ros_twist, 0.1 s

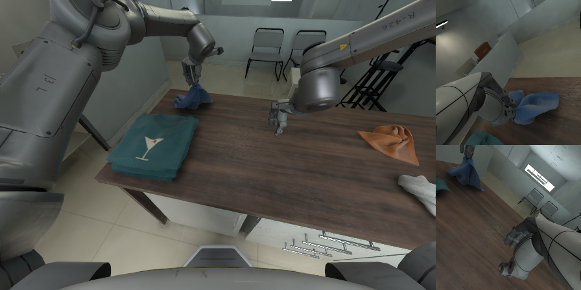R 552 -219 1003, 0 0 -100, 100 -5 0, 42, tips 14 22 134, 25 79 136, 7 80 136, -11 80 132. L 846 116 1040, 7 6 -100, -81 -58 -9, 0, tips 17 -39 134, 25 -51 135, 6 -52 136, -11 -51 132. Base. Head 0 49. Camera 134 -1 1378, 66 0 -75, 0 -100 0

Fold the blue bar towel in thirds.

right_twist: {linear: {x: 0.000, y: 0.000, z: 0.000}, angular: {x: 0.00, y: 0.00, z: 0.00}}
right_gripper: {position: 0.042}
right_thumb: {thumb_x: 0.000, thumb_y: 0.000, thumb_z: 0.000}
right_index: {index_x: 0.000, index_y: 0.000, index_z: 0.000}
right_middle: {middle_x: 0.000, middle_y: 0.000, middle_z: 0.000}
right_ring: {ring_x: 0.000, ring_y: 0.000, ring_z: 0.000}
left_twist: {linear: {x: -0.006, y: -0.040, z: 0.148}, angular: {x: 0.01, y: 0.01, z: -0.23}}
left_gripper: {position: 0.000}
left_thumb: {thumb_x: 0.000, thumb_y: 0.000, thumb_z: 0.000}
left_index: {index_x: 0.000, index_y: 0.000, index_z: 0.000}
left_middle: {middle_x: 0.000, middle_y: 0.000, middle_z: 0.000}
left_ring: {ring_x: 0.000, ring_y: 0.000, ring_z: 0.000}
cmd_vel: {linear: {x: 0.000, y: 0.000}, angular: {z: 0.00}}
head: {pan: 0.00, tilt: 0.00}
